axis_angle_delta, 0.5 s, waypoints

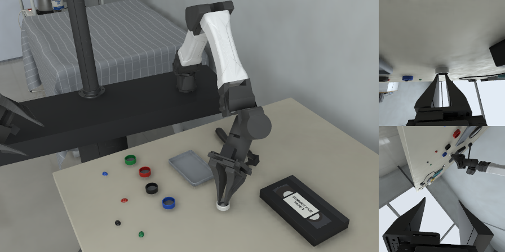R 333 -199 165, 76 63 -18, -37 64 67, 75. L 565 197 22, 44 -60 -67, 80 59 -1, 15. Camera 1247 -135 727, -79 29 -55, 37 93 -4

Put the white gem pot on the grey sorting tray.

right position: 0.0 0.0 0.0
left position: -0.1 0.0 1.1
